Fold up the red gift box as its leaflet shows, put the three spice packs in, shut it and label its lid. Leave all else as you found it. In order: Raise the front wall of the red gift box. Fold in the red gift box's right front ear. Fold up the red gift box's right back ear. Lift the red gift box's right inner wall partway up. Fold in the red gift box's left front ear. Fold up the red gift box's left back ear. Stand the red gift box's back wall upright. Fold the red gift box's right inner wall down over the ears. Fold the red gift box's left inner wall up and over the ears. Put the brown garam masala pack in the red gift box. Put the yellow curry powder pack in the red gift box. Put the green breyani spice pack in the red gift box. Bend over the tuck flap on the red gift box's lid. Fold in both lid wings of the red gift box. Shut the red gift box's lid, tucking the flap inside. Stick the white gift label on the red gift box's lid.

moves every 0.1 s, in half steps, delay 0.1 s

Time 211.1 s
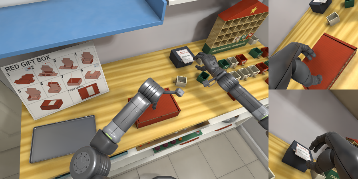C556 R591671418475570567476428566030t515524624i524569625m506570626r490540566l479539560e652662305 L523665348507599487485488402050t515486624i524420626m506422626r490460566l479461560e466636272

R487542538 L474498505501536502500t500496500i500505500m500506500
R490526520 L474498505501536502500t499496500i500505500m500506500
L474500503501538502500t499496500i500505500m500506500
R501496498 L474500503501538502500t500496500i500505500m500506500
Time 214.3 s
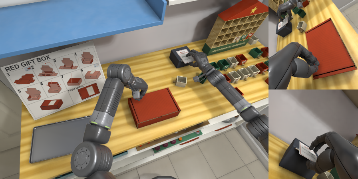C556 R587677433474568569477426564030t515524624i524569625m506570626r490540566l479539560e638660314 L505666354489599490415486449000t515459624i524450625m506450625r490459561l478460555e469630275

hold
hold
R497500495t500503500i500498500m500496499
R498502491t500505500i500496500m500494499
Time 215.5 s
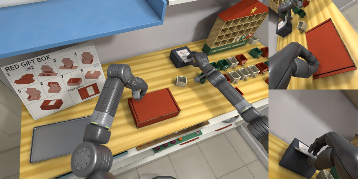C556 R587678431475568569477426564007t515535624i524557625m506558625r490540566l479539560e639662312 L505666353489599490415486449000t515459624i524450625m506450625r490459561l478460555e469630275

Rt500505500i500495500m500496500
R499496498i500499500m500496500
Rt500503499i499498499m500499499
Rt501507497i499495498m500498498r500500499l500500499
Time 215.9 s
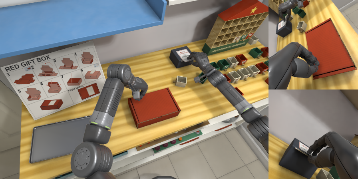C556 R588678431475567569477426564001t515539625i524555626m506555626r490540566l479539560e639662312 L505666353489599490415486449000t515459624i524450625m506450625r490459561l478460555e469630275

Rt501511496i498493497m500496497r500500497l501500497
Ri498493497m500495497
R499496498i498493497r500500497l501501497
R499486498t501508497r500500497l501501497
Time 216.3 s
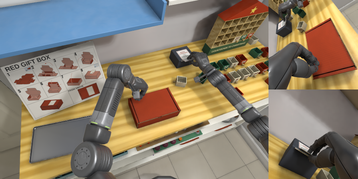C556 R587678432474567569477426563000t515541624i523554625m506555625r490540563l479539557e639662312 L505666353489599490415486449000t515459624i524450625m506450625r490459561l478460555e469630275

R499472498
R498458499r500500497l500500498
R498450501l500500498
R498444501r500501497l500500498
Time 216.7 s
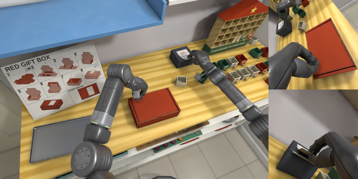C556 R587673432475568569477426564000t515542623i523553625m506554624r490540560l479540554e641658314 L505666354489599490415486449000t515459624i524450625m506450625r490459561l478460555e469630275

R498438501
R499432498l500501498
R498426491r499501499e524458511
R490428476e524470505
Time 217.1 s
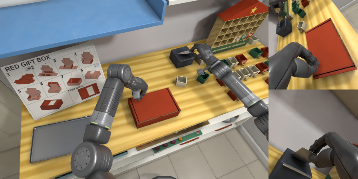C556 R587660432475568569477426564000t515542623i523553625m506554624r490541557l479541552e645651316 L505667353489599490415486449000t515459624i524450625m506450625r490459561l478460555e469630275

R475440458e518490497
R455468438499502502500r500501499l500501500e508518488
R444488424
R438500416499502502500
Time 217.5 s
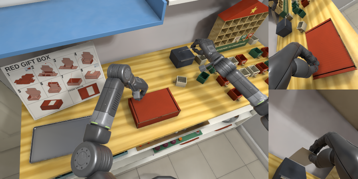C556 R581651423475568569478426564000t515542623i523553625m506554624r490542556l478541551e648653314 L505666353489599490415486449000t515459624i524450625m506450625r490459561l478460555e469630275

R436500416499502502500
R435500415499502502500
R436502416499502502500
R437502414499502502500e473534486
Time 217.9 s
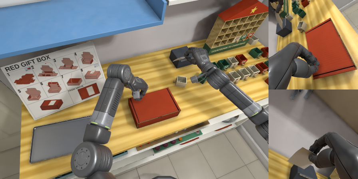C556 R568651406475567569480426565000t515542623i523553625m506554624r490543556l478542551e644662310 L505666353489599490415486449000t515459624i524450625m506450625r490459561l478460555e469630275

R436502416500502500500e468532489
R436500416500502500500e461532489
R438502416499502502500e455534489
R436500416499502502500e451532488
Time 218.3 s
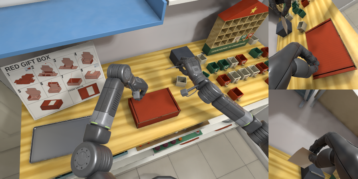C556 R555652389476567570482426565000t515542623i523553625m506554624r490543556l478542551e637669307 L505666353489599490415486449000t515459624i524450625m506450625r490459561l478460555e469630275

R436502416499502502500e446532487
R436502416499502502500e440530485
R438502416e438530485
R438502416500502500500e434528484
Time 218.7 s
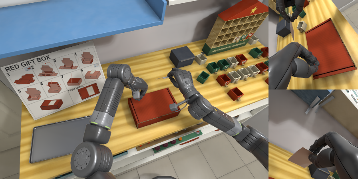C556 R542653371475567570484426566000t515542623i523553625m506554624r490543556l478542551e625675304 L505666353489599490415486449000t515459624i524450625m506450625r490459561l478460555e469630275

R444506420499504502500e437526480
R459520439
R476532460
R490526483
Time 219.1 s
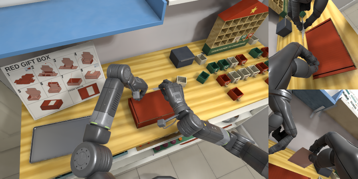C556 R533655358476567570486426566000t515542623i523553625m506554624r490543556l478542551e617679301 L505666353489599490415486449000t515459624i524450625m506450625r490459561l478460555e469630276

hold
hold
R501498498
hold
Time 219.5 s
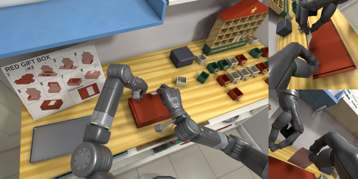C556 R531658356476567570486426566000t515542623i523553625m506554624r490543556l478542551e616681299 L505666353489599490415486449000t515459624i524450625m506450625r490459561l478460555e469630276

R502502494501498498500
R503512488502496494500
R504520485502494494500
R507526483
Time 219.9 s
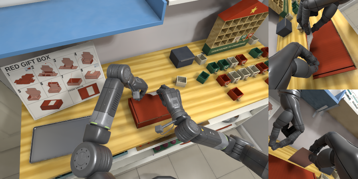C556 R532660355476567570483426565000t515542623i523553625m506554624r490543556l478542551e619682298 L505666353489599490415486449000t515459624i524450625m506450625r490459561l478460555e469630275

R507528481
R506528479
R506528479
R508526479
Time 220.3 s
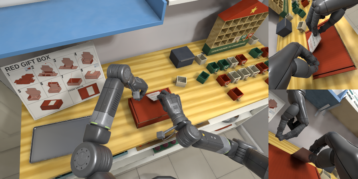C556 R533666351476567570482426565000t515542623i523553625m506554624r490543556l478542551e622684293 L505666353489599490415486449000t515459624i524450625m506450625r490459561l478460555e469630275

R507526481e516506486
R505526483e514504487
R504524485e512504487
R504524487e510506486
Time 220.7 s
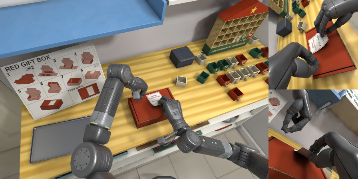C556 R534672348476567570482426565000t515542623i523553625m506554624r490543556l478542551e625686290 L505666353489599490415486449000t515459624i524450625m506450625r490459561l478460555e469630275

R503518488t502506498m499495498
R502508494
hold
hold
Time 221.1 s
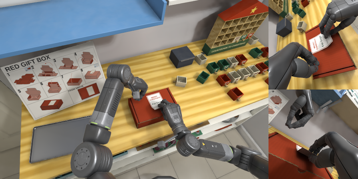C556 R534675346476567570482426565000t515542623i523553625m506554624r490543556l478542551e626686289 L505667353489599490415486449000t515459624i524450625m506450625r490459561l478460555e469630275

hold
L527504516502500501500
L555512532504500501500
L572514541
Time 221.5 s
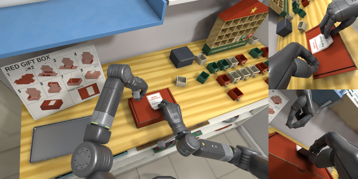C556 R534675346476567570482426565000t515542623i523553625m506554624r490543556l478542551e626686289 L508667356489599491415486449000t515459624i524450625m506450625r490459561l478460555e474630278

L568514540503500503500
L563518536505500504500e565486529
L556522530e558484523
L540528520e542488514
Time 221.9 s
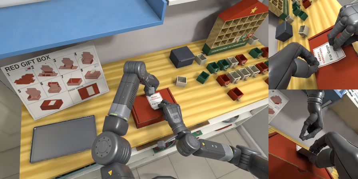C556 R535675346476567570482426565000t515542623i523553625m506554624r490543556l478542551e626686289 L522671364487599493415486449000t515459624i524450625m506450625r490459561l478460555e488627284

L524534511e527498506
L510530503e512504503
L502524499e502504499
L501514498
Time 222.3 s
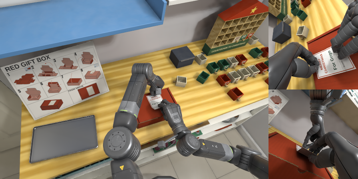C556 R535675346476568570482426565000t515542623i523553625m506554624r490543556l478542551e626687289 L527678367487599493415486449000t515459624i524451625m506450625r490459561l478460555e492627285

L497510497502500501500
Rt501506498i499495499
hold
hold
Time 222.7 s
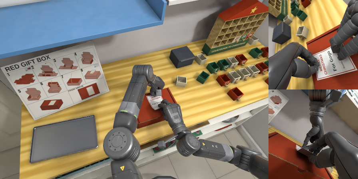C556 R535675346476567570482426565000t515541623i523552625m506554624r490543556l478542551e626686289 L527678367488599495415487449000t514460624i523452624m506450625r490459561l478460555e491627285

Rt500503499i500498499m500498499
Rt500501500i500501500m500501500
Rt500499500
Rt500498500i500502500m500502500
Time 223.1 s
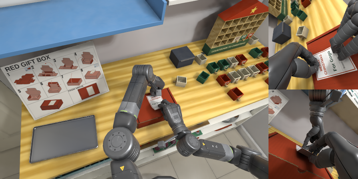C556 R535675346476567570482426565000t515541624i523553626m506554624r490543556l478542551e626686289 L527678367488599495415487449000t514460624i523452624m506450625r490459561l478460555e491627285

Rt500497500i500503500m500502500
Rt500497500i500503500m500503500 Li500499500
Rt500490500i500510500m500509500r500500503l501498502
Rt501482500i500514500m500514501r500499504l501498503 Lt500497498
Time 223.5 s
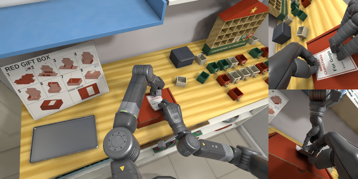C556 R535675346476567570482426565005t515537624i523556625m506557624r490543556l478542551e626686289 L527678367488599495415487449000t514460624i523452624m506450625r490459561l478460555e491627285

Rt501477500i500516500m500515501r500497504l501498506
Rt501479499r500499505 Li501499501
Rt500482499m501505500r500499505l500499503 Li501498501
Rt500484500r500500504l500500502
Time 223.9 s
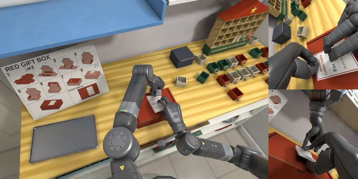C556 R535675347476567570482426565038t516521623i523573625m506573625r490540562l479539557e626686289 L527678367488599495415487449000t514460624i523453624m506451625r490459561l478460555e491627285

Rt499487501l500500502
hold
R503504488t499489501r500500501 L495508496
R511504470t499489501
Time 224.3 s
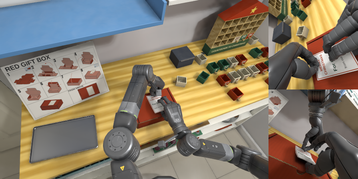C556 R535674346476567570482426565042t516517623i523574625m507574625r490540565l478539559e626686289 L527678367488599495415487449000t514460623i523452624m506451625r490459561l478460555e491627285

R528496468t498490502
R549484482
R568476511e566476510
R576472540t497494500e576462524
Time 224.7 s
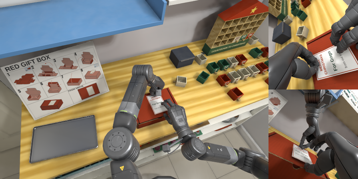C556 R542672342476567570482426565047t516512625i523574625m507574625r490540566l478539559e635685288 L527678367488599495415487449000t514460623i524452624m506451625r490459561l478460555e491627285

R570476568t499503500e575454527
R562484584t500509500e567452527
R555490592501498498500t501510500e561448527 L496508491
R555492592497496497500e560444529 L500508479
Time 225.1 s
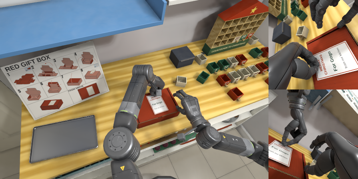C556 R556668357476568570482426565045t514514625i523574625m507574625r490540566l478539559e649675293 L527678367488599495415487449000t514460623i523452624m506451625r490459561l478460555e491627285

R550488582491488493500e562432532 L505508468i500499501e460506487
R539482561486478490500e561420534 L508510463e460502487
R529476544481472486500 L509510461
R524480532479470486500 L508510463
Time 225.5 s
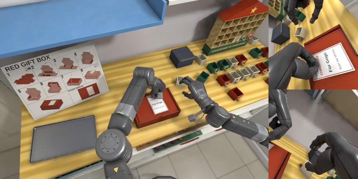C556 R565667371473572563473431567041t515519625i523574625m507574625r490540566l478539559e658664299 L528678363487599495415487449000t514461624i523453624m506451624r490459561l478460555e484627283

R519480528477470485500 L508508465i501497501
R519482528477470485500 L508510463
R519480528477470485500 L507510460
R519480528477470485500 L507510460
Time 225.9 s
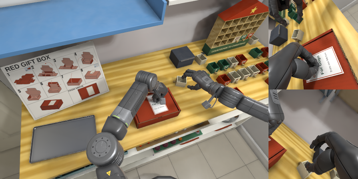C556 R570663379470585543449448568041t515519625i523574625m507574625r490540566l479539559e667642306 L531679356488599495415487449000t514461624i523454624m506451625r490459561l478460555e477628280

R514482523482476489500 L508510463t501496499
R506488508 L508510463
R501496498 L508510463
L508508463
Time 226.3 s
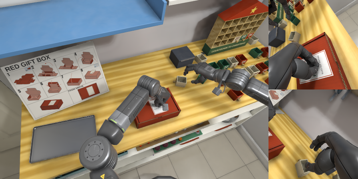C556 R573661382471591530437458565041t515519625i523574625m507574625r490540566l479539559e667636309 L533679350488599495415487449000t514461624i523454624m506451624r490459561l478460555e473629278

L507508469
Li501497501
hold
L498508493
